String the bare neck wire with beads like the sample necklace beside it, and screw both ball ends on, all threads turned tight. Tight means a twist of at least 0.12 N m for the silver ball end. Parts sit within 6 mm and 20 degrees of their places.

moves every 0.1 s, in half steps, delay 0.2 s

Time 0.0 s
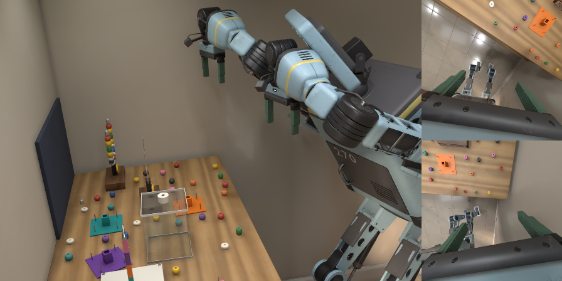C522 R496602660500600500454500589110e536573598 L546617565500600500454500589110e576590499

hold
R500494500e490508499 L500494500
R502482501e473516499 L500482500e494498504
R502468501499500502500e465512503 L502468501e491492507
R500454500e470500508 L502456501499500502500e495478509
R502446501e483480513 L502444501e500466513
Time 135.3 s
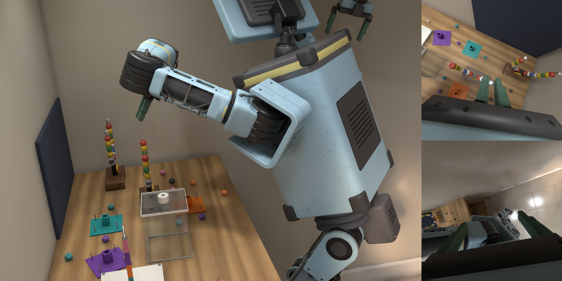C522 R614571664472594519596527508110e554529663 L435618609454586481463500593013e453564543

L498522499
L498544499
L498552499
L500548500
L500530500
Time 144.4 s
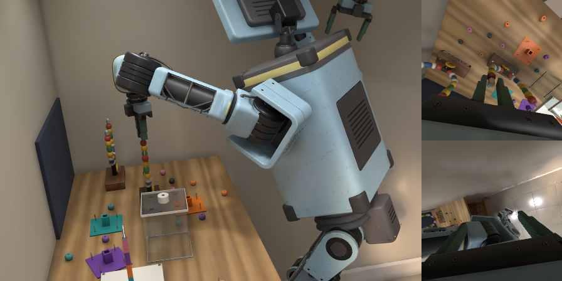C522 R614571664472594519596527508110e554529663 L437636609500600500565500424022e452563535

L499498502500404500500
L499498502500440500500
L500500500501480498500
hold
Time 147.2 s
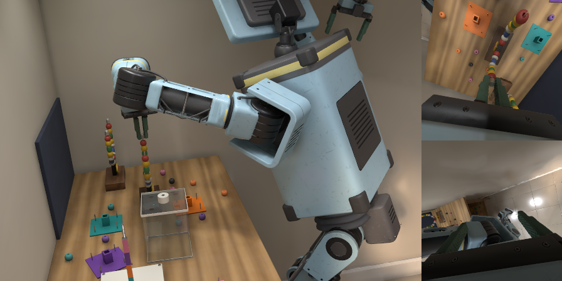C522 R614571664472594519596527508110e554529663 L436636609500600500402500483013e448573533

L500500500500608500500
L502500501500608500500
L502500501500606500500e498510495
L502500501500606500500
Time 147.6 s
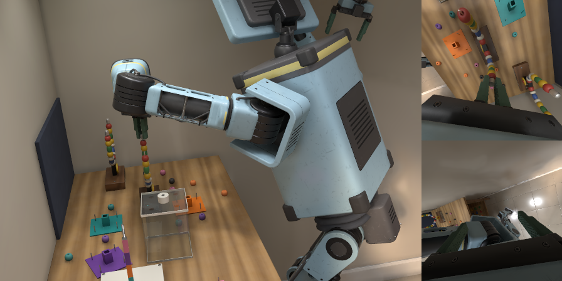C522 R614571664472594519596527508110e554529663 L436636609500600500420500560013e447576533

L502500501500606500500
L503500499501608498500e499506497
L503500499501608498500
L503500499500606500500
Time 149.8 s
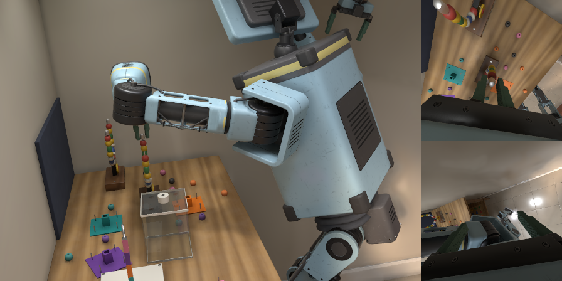C522 R614571664472594519596527508110e554529663 L436636610499600500592500538022e446582532

L501500498501420498500
L501500498500398500500
L500500500500394500500e503484503
L499500502500394500500
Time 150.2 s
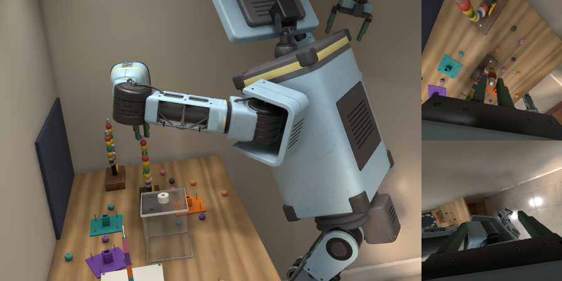C522 R614571664472594519596527508110e554529663 L436636609500600500570500571022e446581532

L500500500500392500500
L500500500500392500500
L500500500501394498500
L500500500501394498500e503486503
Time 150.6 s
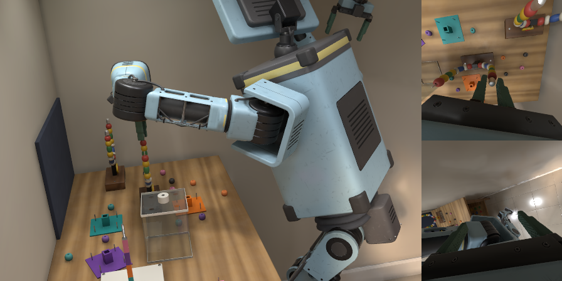C522 R614571664472594519596527508110e554529663 L436636609500600500496500600022e447579532

L500500500500394500500
L500498500500394500500
L500500500500394500500
L500500500500394500500e504484499
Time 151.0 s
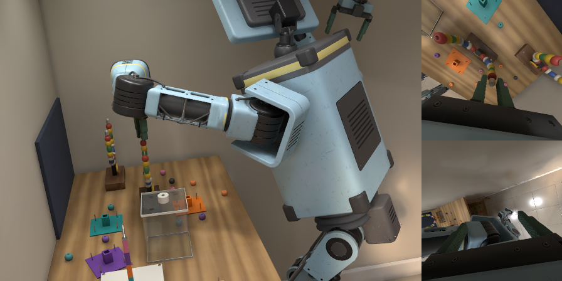C522 R614571664472594519596527508110e554529663 L436636609500600500425500566022e447576532

L500500500500394500500
L500500500500394500500
L500500500500392500500e503486503
L500500500500394500500
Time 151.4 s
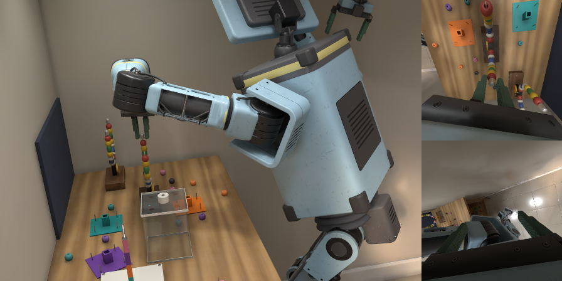C522 R614571664472594519596527508110e554529663 L436636609500600500400500492022e448573533

L502498501500394500500e507482505
L502502501501394498500
L500498500500394500500
L498498499500392500500e508478507
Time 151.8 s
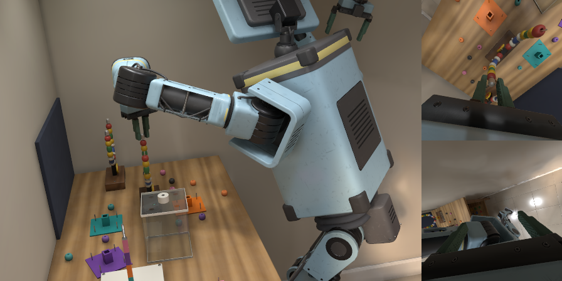C522 R614571664472594519596527508110e554529663 L437636609500600500437500422022e449570533

L500500500500392500500
L500500500500394500500
L500500500501394498500
L499500502501394498500e510478508
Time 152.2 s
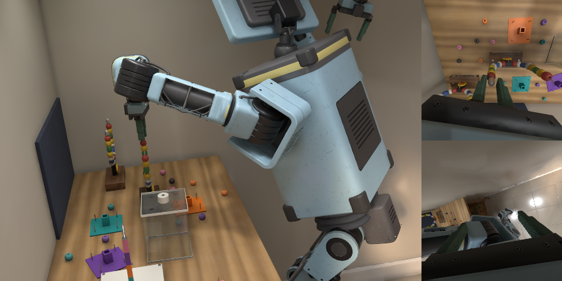C522 R614571664472594519596527508110e554529663 L436636609500600500514500401022e451566534

L499500502500394500500
L500500500498394499500
L503500499499398497500
L500500500500430500500
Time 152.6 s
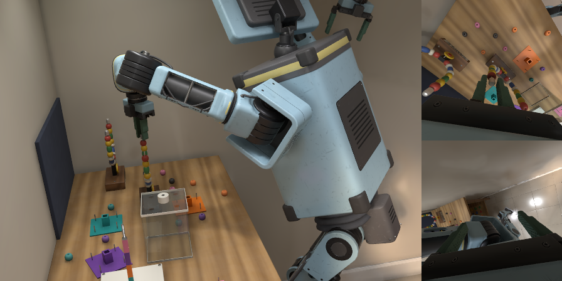C522 R614571664472594519596527508110e554529663 L436636609500600500581500442022e453561536

L500500500500472500500
L500500500
hold
L500500500500502500478
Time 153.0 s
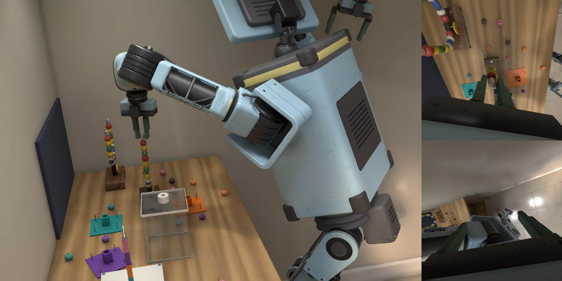C522 R614571664472594519596527508110e554529663 L436636609500600500598500480022e454560537

hold
hold
hold
L502500501500502500500
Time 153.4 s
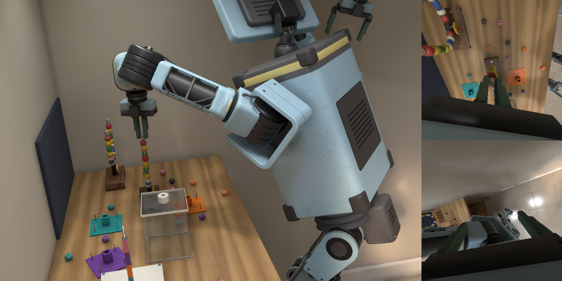C522 R614571664472594519596527508110e554529663 L436636609500600500598500479013e454560537

L502500501500536500500
L502500501500580500500
L500500500500602500500e492516493
L500500500500606500500
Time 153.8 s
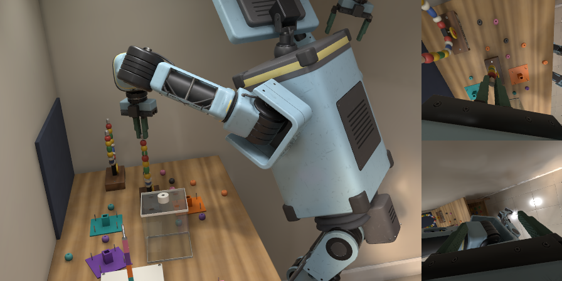C522 R614571664472594519596527508110e554529663 L436636609500600500588500452013e453562536

L500500500502606501500
L500500500502606501500
L500500500500606500500
L500500500502606501500e494514492
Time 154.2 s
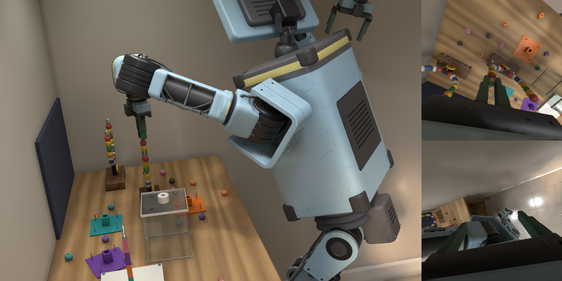C522 R614571664472594519596527508110e554529663 L436636609500600500526500403013e451566535

L500500500502606501500
L500500500500608500500
L500500500500606500500
L500500500502606501500e496512494
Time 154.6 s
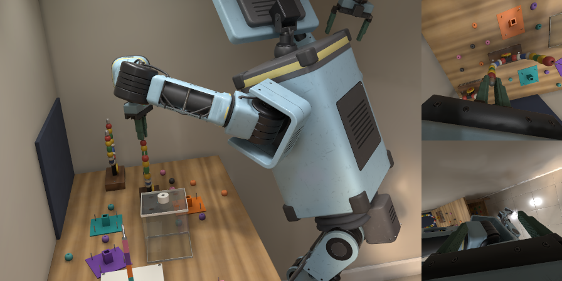C522 R614571664472594519596527508110e554529663 L436636609500600500447500415013e449570534

L500500500502606501500
L500500500500608500500
L500500500500608500500
L500500500502606501500e498508495
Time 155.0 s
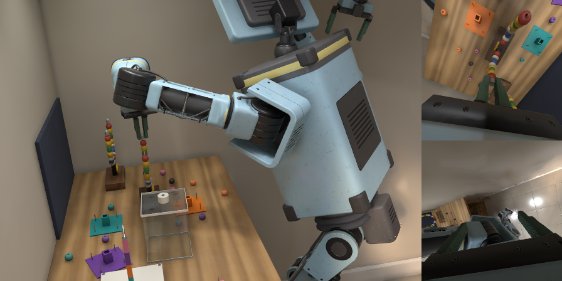C522 R614571664472594519596527508110e554529663 L436636609500600500402500480013e448573533

L500500500500606500500
L500500500500606500500
L500500500500606500500
L501500498500606500500
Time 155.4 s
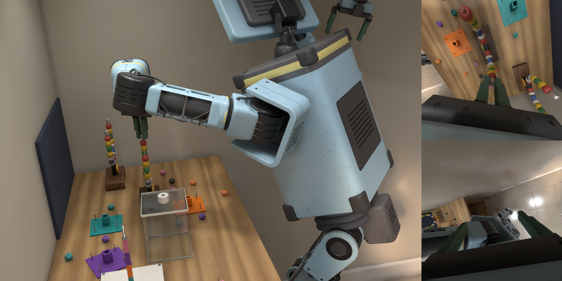C522 R614571664472594519596527508110e554529663 L436636609500600500418500557013e447576533

L501500498502608501500e497510497
L501500498502608501500
L501500498500606500500
L501500498500606500500e498508499
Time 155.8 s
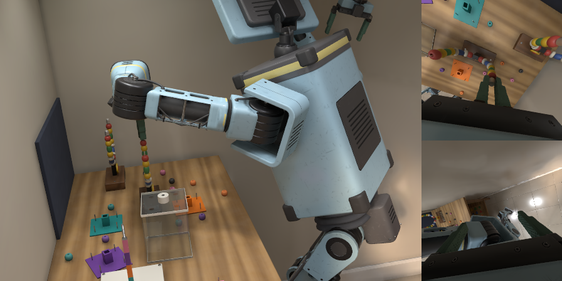C522 R614571664472594519596527508110e554529663 L436636610500600500485500599013e447579532

L501500498500606500500
L501500498500606500500
L501500498500606500500e499508497
L501500498500604500500
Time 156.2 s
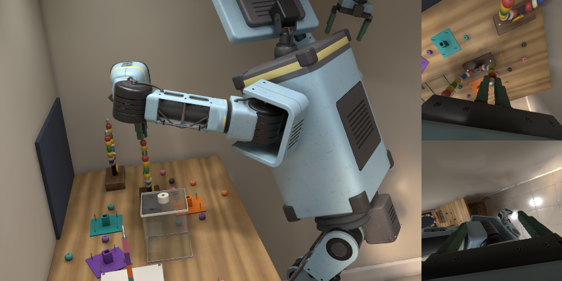C522 R614571664472594519596527508110e554529663 L436636610500600500561500579013e446581532

L501500498500572500500
hold
L501500498500504500500
hold
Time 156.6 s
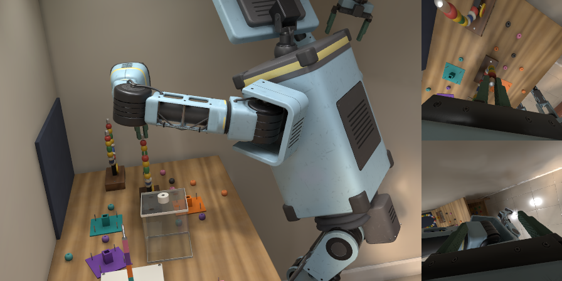C522 R614571664472594519596527508110e554529663 L436636610500600500592500539013e446582532

L501500498500500500510
L501500498500500500509
L501500498500496500500
L500500500500462500500
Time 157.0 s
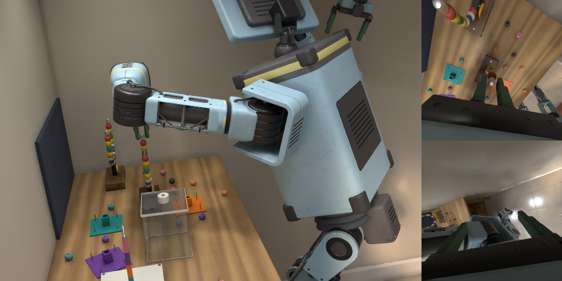C522 R614571664472594519596527508110e554529663 L436636609500600500592500538022e446582532

L500500500500420500500e502488501
L500500500500400500500
L500500500500394500500
L500500500500392500500
